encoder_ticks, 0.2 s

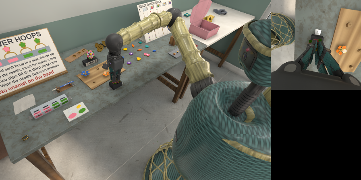R joints 134 62 60 125 -68 -88 12, 568 -281 72, 0 -1 -100, 71 -70 1, 8. Torso joints 403. Base. Camera 391 396 706, 5 -69 -72, -99 -15 7
3577,2748,2732,3467,1270,1047,2185,8,403,0,0,2048

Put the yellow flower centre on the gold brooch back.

3597,2743,2706,3465,1278,1057,2468,8,403,0,0,2048
